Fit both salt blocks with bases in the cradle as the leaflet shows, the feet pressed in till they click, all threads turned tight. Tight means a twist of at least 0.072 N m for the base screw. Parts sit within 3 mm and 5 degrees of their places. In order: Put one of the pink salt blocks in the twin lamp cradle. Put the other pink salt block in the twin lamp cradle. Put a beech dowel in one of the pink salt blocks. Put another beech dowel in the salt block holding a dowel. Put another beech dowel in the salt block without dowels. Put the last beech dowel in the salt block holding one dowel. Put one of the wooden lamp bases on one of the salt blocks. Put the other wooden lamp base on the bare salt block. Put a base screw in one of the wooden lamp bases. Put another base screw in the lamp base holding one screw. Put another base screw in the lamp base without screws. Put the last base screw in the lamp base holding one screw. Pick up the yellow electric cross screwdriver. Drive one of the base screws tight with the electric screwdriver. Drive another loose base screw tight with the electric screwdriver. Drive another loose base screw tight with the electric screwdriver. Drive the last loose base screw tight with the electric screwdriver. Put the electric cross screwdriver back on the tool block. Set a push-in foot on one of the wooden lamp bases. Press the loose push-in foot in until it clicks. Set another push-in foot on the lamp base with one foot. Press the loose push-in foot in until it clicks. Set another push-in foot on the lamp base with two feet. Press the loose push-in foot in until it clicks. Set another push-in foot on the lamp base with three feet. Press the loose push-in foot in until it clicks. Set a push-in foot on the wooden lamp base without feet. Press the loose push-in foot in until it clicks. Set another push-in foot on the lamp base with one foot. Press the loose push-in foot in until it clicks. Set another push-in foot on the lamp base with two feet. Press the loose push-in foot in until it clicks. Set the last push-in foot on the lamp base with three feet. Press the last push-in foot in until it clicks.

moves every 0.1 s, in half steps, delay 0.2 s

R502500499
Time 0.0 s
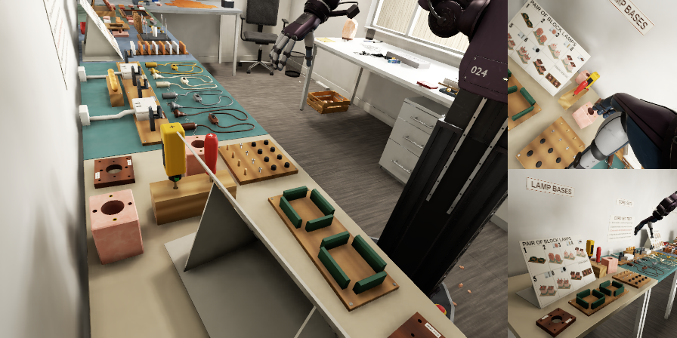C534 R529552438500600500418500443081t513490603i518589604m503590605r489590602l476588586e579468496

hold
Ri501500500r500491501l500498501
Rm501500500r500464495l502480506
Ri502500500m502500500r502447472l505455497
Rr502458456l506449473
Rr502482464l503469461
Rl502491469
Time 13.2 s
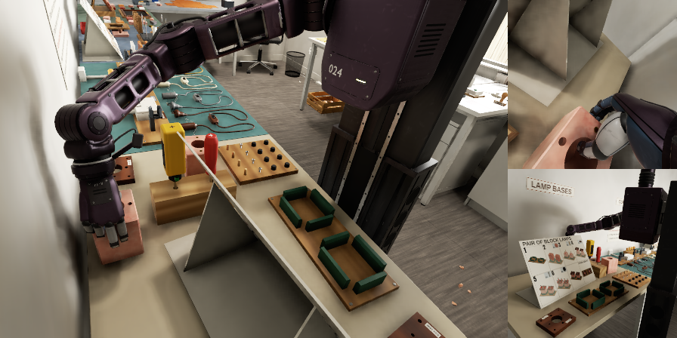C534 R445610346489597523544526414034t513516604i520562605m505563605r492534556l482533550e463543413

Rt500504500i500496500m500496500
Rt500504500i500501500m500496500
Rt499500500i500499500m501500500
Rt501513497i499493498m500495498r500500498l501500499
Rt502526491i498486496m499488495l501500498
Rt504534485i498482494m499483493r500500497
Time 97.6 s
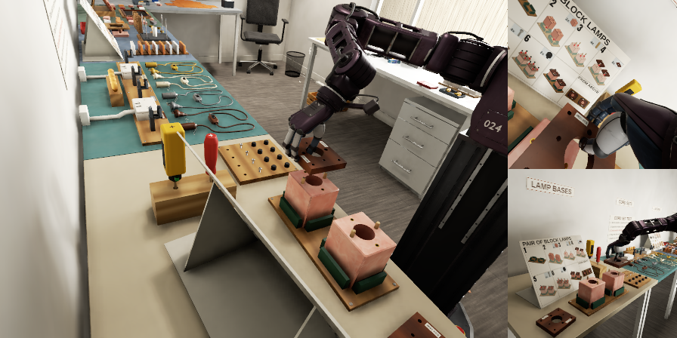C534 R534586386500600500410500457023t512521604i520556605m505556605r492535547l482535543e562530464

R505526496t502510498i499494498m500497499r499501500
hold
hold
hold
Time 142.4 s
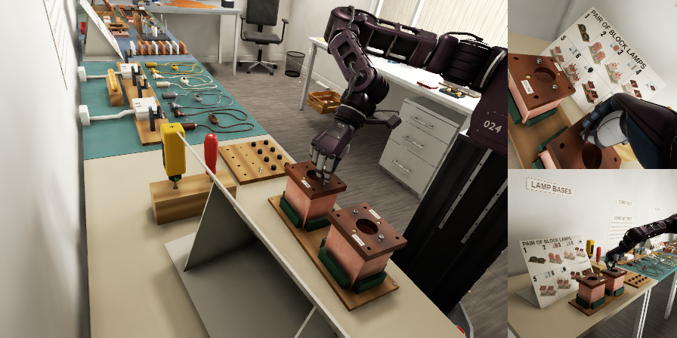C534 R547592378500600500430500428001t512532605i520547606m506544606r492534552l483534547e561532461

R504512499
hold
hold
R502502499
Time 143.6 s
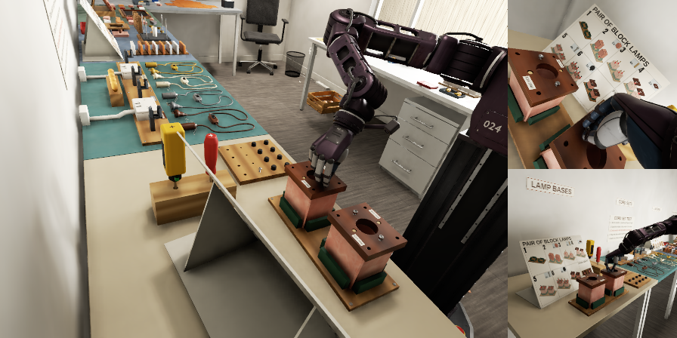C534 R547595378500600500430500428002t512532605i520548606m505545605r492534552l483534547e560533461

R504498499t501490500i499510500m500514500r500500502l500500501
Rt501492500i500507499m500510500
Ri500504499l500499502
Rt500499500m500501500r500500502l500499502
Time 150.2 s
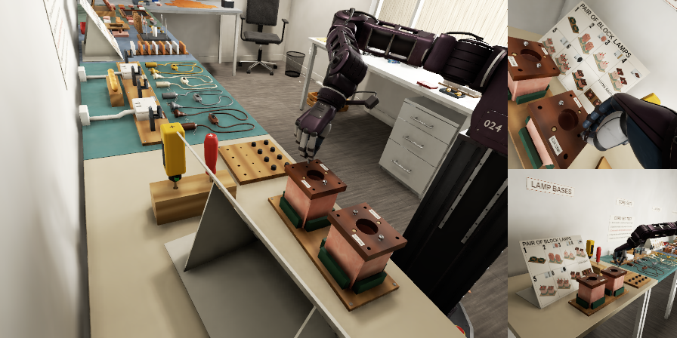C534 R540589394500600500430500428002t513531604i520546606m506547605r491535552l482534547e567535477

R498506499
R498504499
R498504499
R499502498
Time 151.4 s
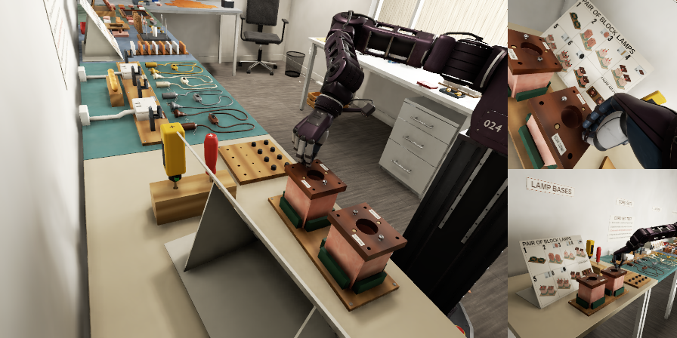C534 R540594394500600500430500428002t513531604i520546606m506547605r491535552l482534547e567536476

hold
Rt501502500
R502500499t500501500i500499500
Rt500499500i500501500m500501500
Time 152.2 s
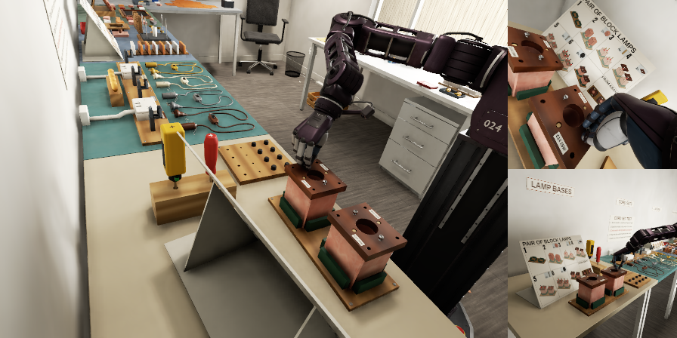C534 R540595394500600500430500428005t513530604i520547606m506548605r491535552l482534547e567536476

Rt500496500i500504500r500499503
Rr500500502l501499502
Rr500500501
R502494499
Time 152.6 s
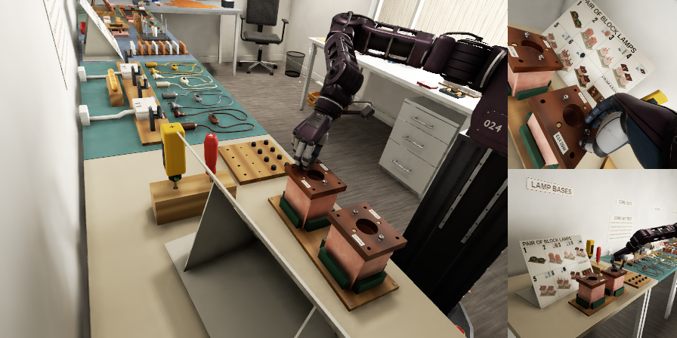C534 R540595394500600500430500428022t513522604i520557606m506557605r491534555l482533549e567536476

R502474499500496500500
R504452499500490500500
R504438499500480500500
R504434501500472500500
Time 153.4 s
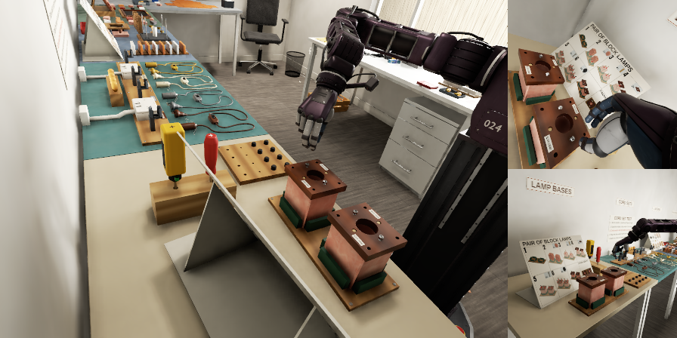C534 R540580394500600500445500416023t513522604i520556606m506557605r491534555l482532550e569533479

hold
hold
hold
hold
hold
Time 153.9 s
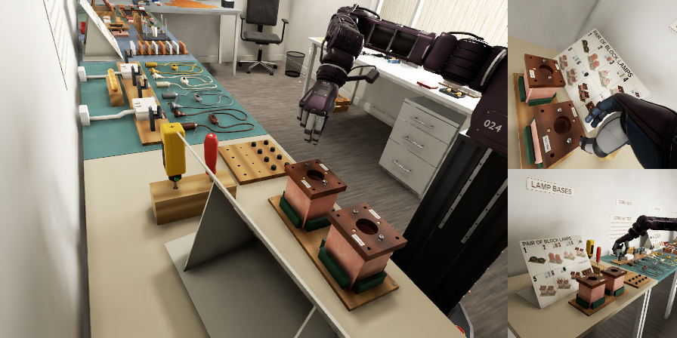C534 R540577394500600500448500414023t513522604i520556606m506557605r491534555l482532550e569532479

Rt500497501i500505501m500502501r500500501
Rt499487502i499516502m499510502r500498510l500499503
Rt500476501i498523501m499520502r499510535l500501522
Rt500473498i498525497m498525500r497535545l498520539
Rt501481497i498517497m498520499r498556532l494551532
Rm499513498r499540512l494550513
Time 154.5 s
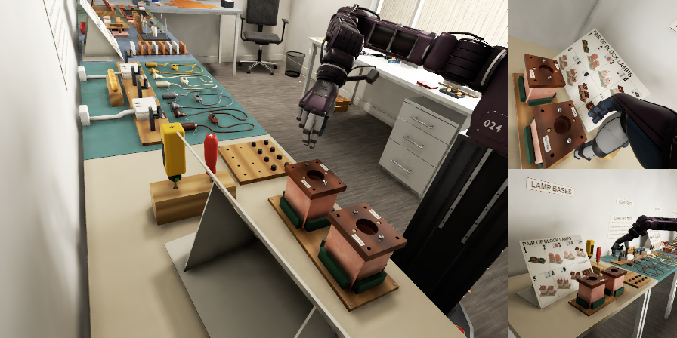C534 R540577394500600500448500414058t512504606i519577608m505572607r491536581l483530565e569532479

Rt500496499r501520500l497530497
Rm500503499r500510499l500511496
Rr500507499l500505498
Rl500504498 B500496503
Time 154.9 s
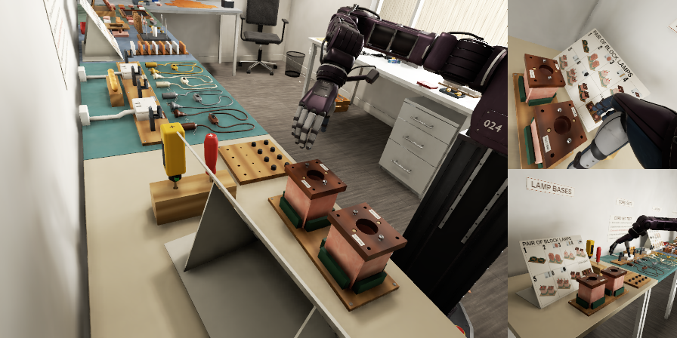C534 R540577394500600500448500414081t513490603i518589604m503589606r490584603l477582588e569532479

B499489507
B498482513
B498474518
B497467523
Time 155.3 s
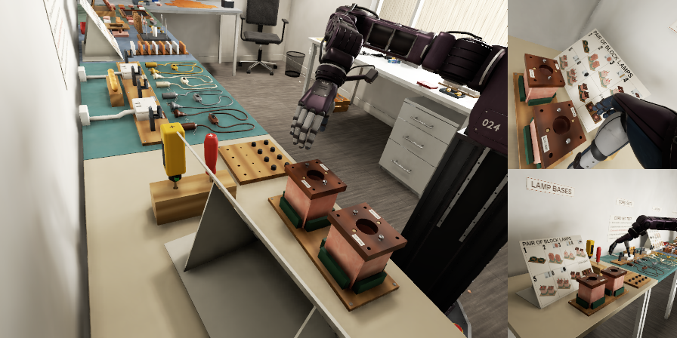C534 R539577395500600500449500414081t513489603i518589604m503590605r489590602l477587586e568532480

B497461528
B497456531
B496451535
B496447538
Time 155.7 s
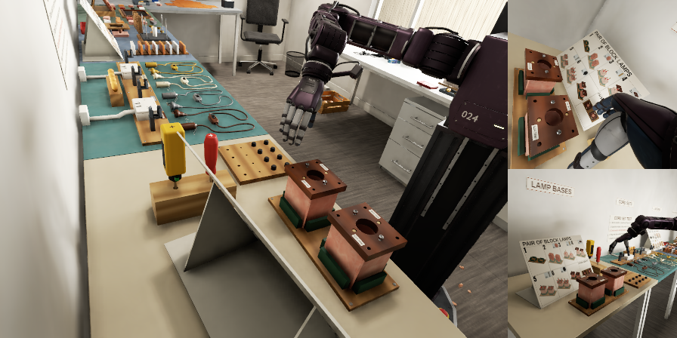C534 R533577398500600500456500410081t513489603i518589604m503590605r489590602l477587586e556532485

B496443540
B496440542
B496440543
B496439543
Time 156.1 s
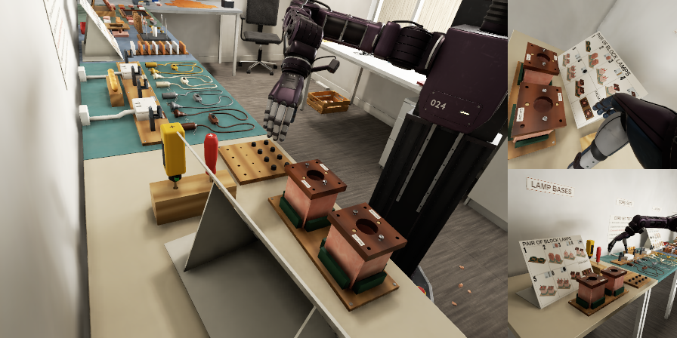C534 R523577402500600500467500406081t513489603i518589604m503590605r489590602l477587586e536532490

B496440542
B496442541
B496445539
B496447538
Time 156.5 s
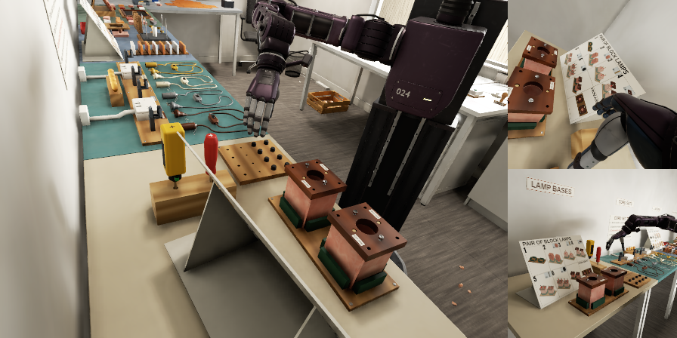C534 R511577404500600500479500402081t513489603i518589604m503590605r489590602l477587586e513532494

B497452534
B497457530
B497463526
B497470522
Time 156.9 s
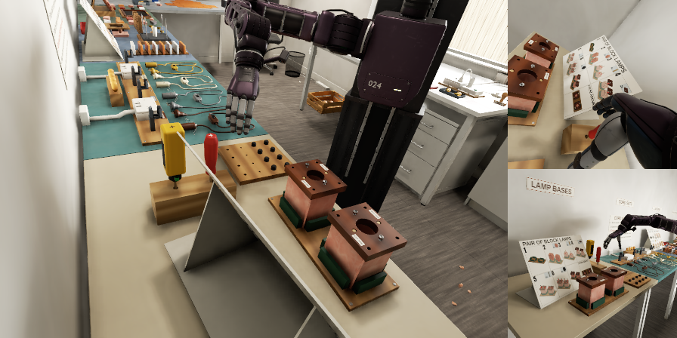C534 R501577405500600500490500400081t513489603i518589604m503590605r489590602l477587586e492532494

B498477517
B499484511
B499491506
hold
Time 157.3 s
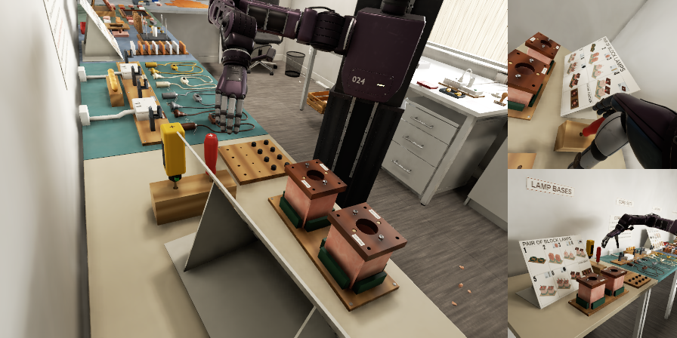C534 R495577405500600500496500400081t513489603i518589604m503590605r489590602l477587586e480532493

hold
hold
hold
hold
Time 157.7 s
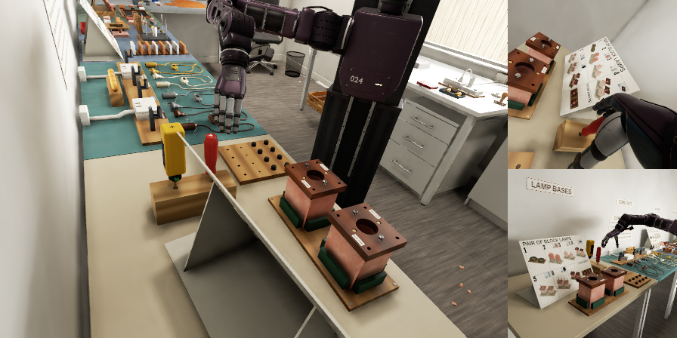C534 R495577405500600500497500400081t513489603i518589604m503590605r489590602l477587586e478532493

R494484493500496500500t500511501i500491501m500488500r500488500l500492504
R485470483500490500500
R466460468500480500500t500507501i500493501m500495500l500497502
R448462456500474500500m499500500l500498501
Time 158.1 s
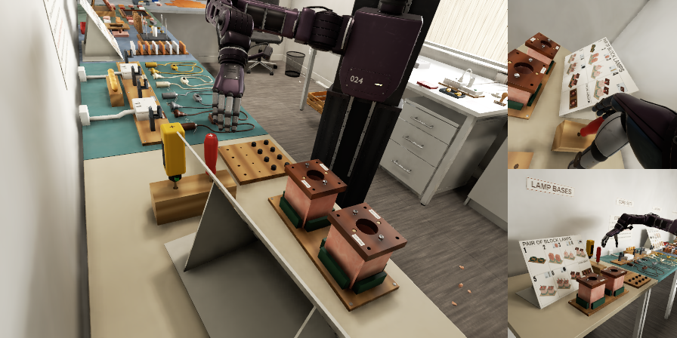C534 R494575404500600500499500400075t513496604i518583605m503583605r489583603l477583588e478532493

R440466448500468500500t500508501i500494501m500498500r500499500l500498501
R437472447501464502500t500502500i500498500
R435474446499464502500t500509500i500496500
R434478444499464502500t500497500i500502500
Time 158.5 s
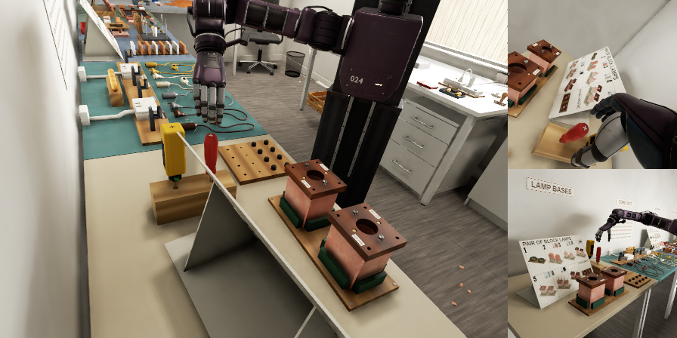C534 R483568396501600500518500402062t513503605i517577606m503579605r489578602l477579590e478530486

R440484448499470502500t500508500i500496500m500497500
R448490456499478502500t500496499i500501499m500500499
R467504472499488502500m500501500
R484514488i500503500
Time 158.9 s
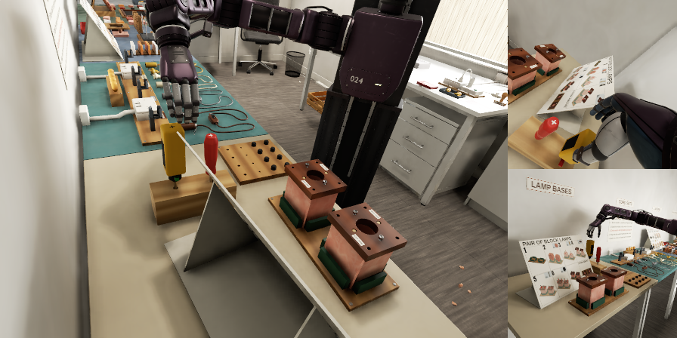C534 R470565385501600500539500408056t513507605i517575606m503576605r489578602l477579590e481529469

R495512497
hold
R502498501500500500500
R502498501
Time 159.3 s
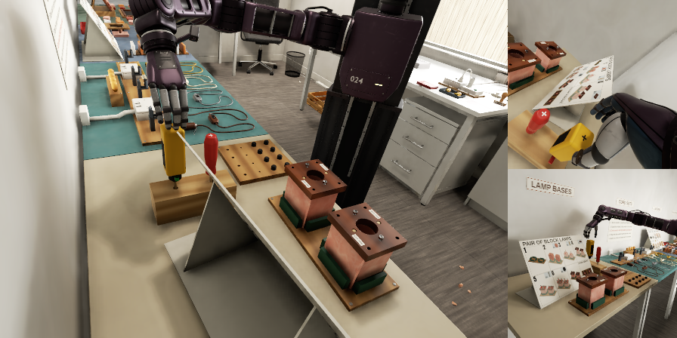C534 R466567383500600500543500410063t513502604i518578605m503578605r489578602l477579590e483531462

hold
hold
R501520504e497504505
R501544504e496512509
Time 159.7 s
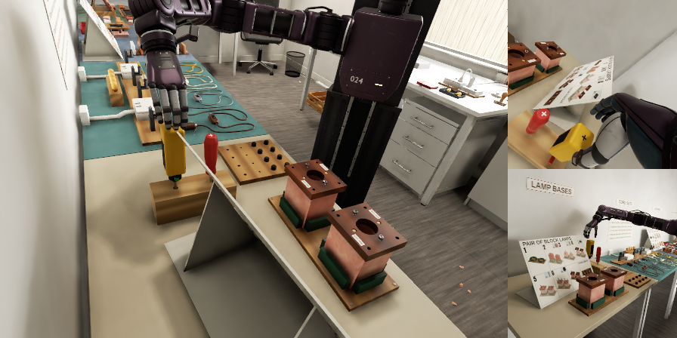C534 R466567382500600500543500410063t513502604i518577606m503578605r489578602l477579590e483531461

R501560504
R502564501
R502562501
R502554501
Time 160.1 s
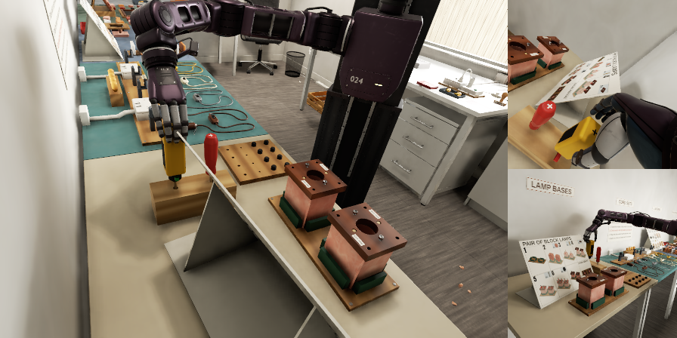C534 R466576383500600500543500410063t513502604i518577606m503578605r489578602l477579590e483533462

R502534501
hold
hold
hold
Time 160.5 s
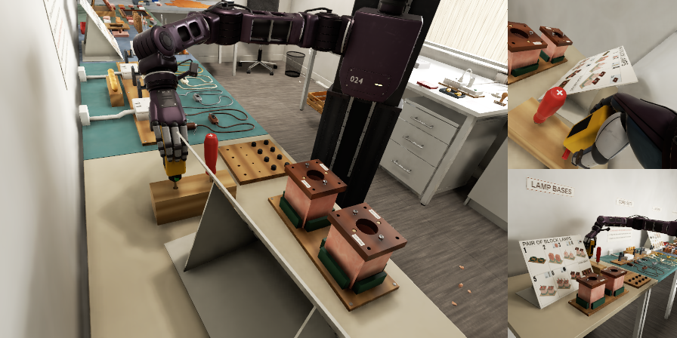C534 R466585383500600500543500410063t513502604i518577606m503578605r489578602l477579590e482538462

hold
Rt500506500i500496500m500495500r500495500l500496501
hold
R502498501t500506500i500496500m500495500r500495500l500496501
Rt500505500i500496500m500495500r500495500l500494500
Rt500505500i500496500m500495500r500495500l500494500
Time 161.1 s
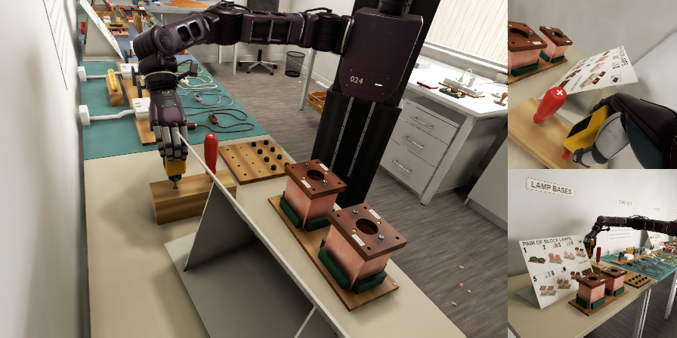C534 R466585383500600500543500410056t513506604i517574606m503574605r489574602l477575591e482538462

Rt500505500i500496500m500495500r500495500l500495500
Rt500504500i500496500m500495500r500495500l500495500
Rt500504500i500496500m500495500r500495500l500494500
Rt500504500i500495500m500495500r500495500l500495500
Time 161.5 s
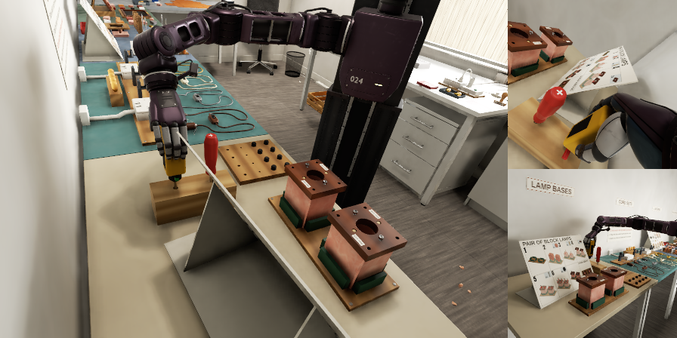C534 R466585383500600500543500410045t513512604i517570606m504568605r489568602l477568592e482538462

Rt500499500i500495500m500501500r500500499l500495500
Ri500494500m500501500r500501500l500495500
Rt500507499i500497499m500497499r500499500l500499500
Rt501520496i500492498m500493498
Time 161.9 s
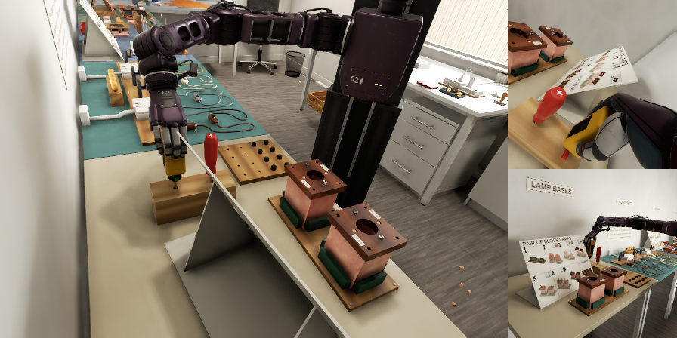C534 R466585383500600500543500410040t513513605i517565606m503565606r489564602l477562592e482538462

Rt502530492i500487497m500491498r500496499
R502494501t502530491i500485497r500496499
R502472501t502530491i500483497m500490498l500499500
R504444501
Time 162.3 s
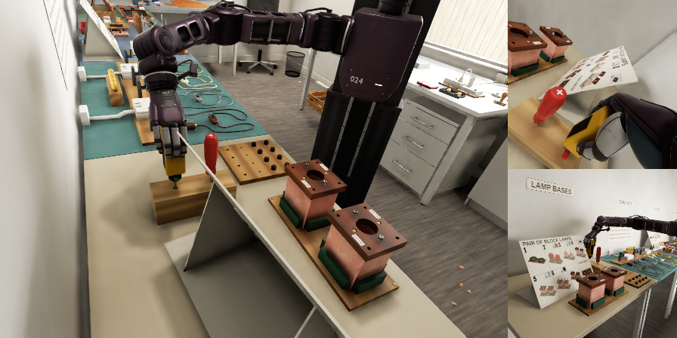C534 R466585383500600500543500410037t513515604i518564605m503564605r489564602l477561592e482538462

R504422501i499483496
R504416501
R504426499501502502500
R507440494
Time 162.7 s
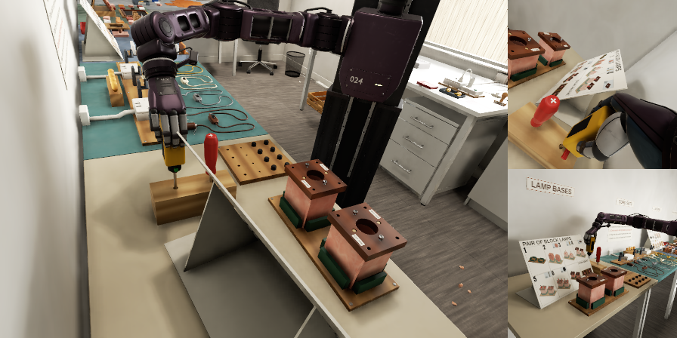C534 R466577383500600500543500410036t513515604i518564606m503564605r489564602l477560592e482535463

R522450490500504500500e507472494
R541452484500506500500e505472503
R572454490500512500500e498468521
R597456497498516501500
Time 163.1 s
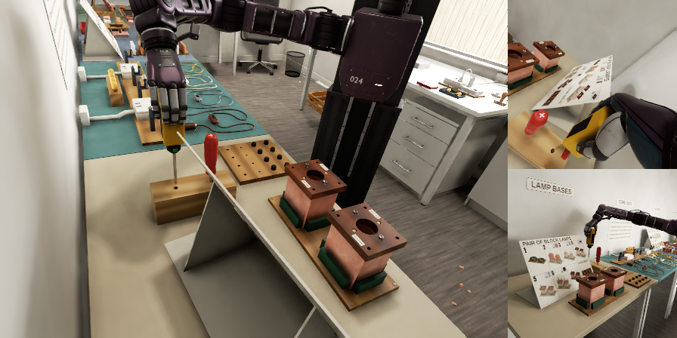C534 R467566382500600500542500409036t513515604i517564605m503564605r489564602l477560592e483529461

R611464510498520501500
R618468519500524500500
R619472523500526500500
R619474524499526498500e504464522
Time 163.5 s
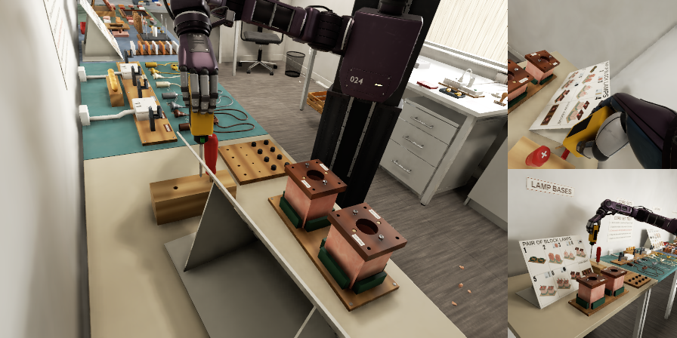C534 R484557380499600500532500405036t513515604i517564605m503564605r489564602l477560592e483523467

R618478527499526498500e509460510
R621480530499526498500e515458500
R619484533502524499500e518460489
R616486534502522499500e524456481
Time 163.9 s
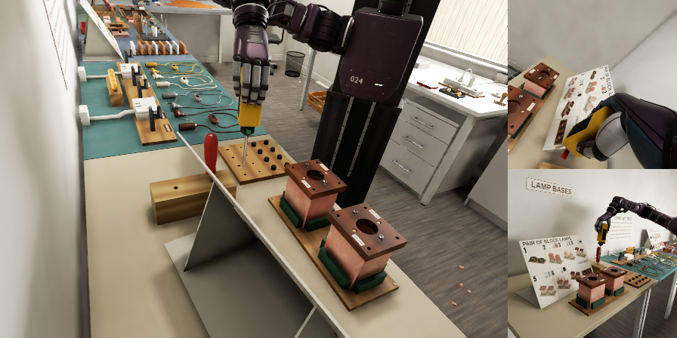C534 R504553384499600500517500401036t513515604i517564605m503564605r489564602l477560592e483516471

R611488533499520498500e528454475
R602494531499518498500
R580502525
R552508516502506499500
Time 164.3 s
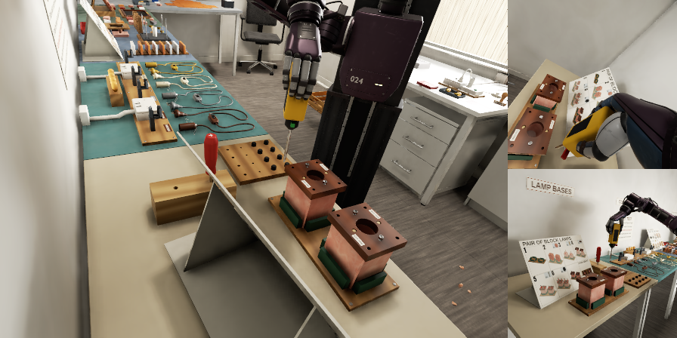C534 R530550391499600500499500400036t513515604i517564605m503564605r489564602l477560592e488507468

R525506507
hold
Rt500530490m501490497r501496500
hold
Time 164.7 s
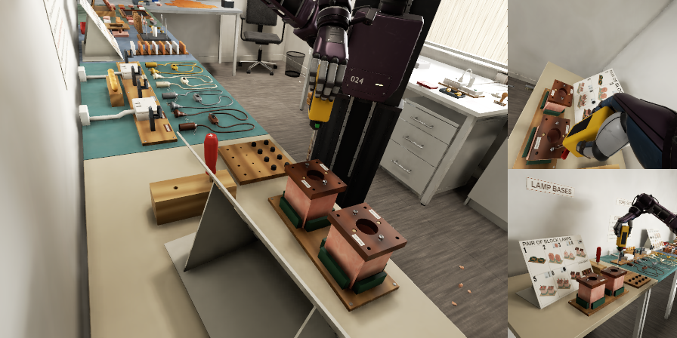C534 R541551394499600500493500400036t513515604i517564605m503564605r489564602l477560592e492503463

hold
R506506498502500499500
R508512498504500501500
R506516498
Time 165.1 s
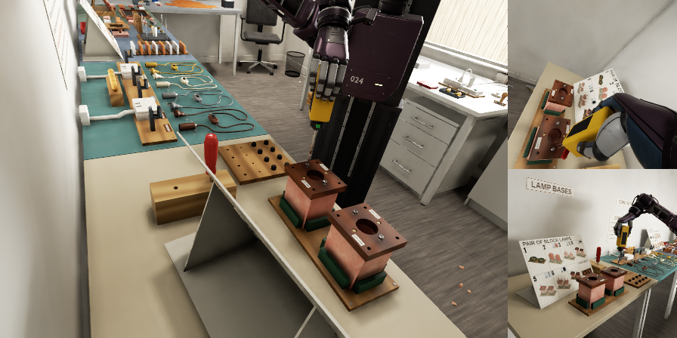C534 R541551394500600500493500400036t512515604i517564605m503564605r490564603l477560592e492503463

R504512499
hold
hold
hold
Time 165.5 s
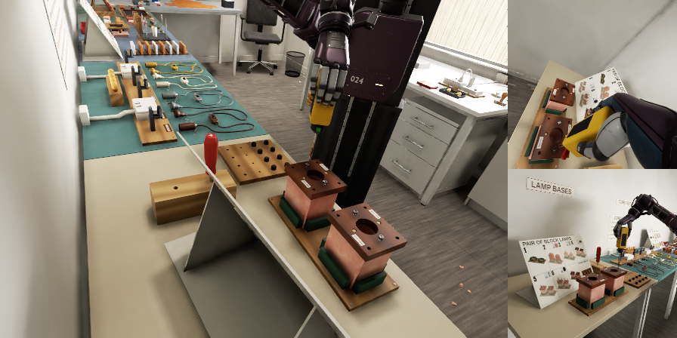C534 R542553394500600502493502400036t512515604i517564605m504564605r490564603l477560592e492504461

R502508499
Rt502530491r500495499
hold
R501508502
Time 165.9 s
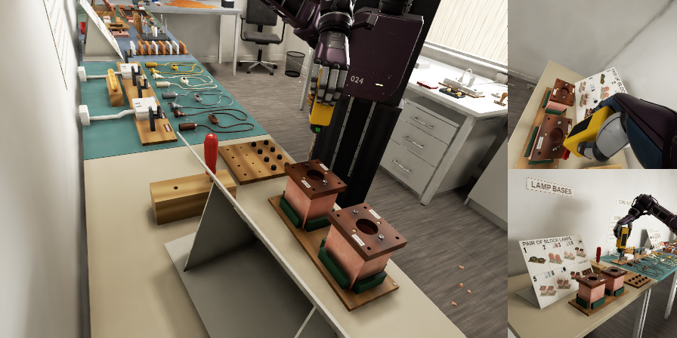C534 R542553394499600501493501400036t512515604i517563605m504564605r490564602l477560592e492504461

hold
hold
hold
hold
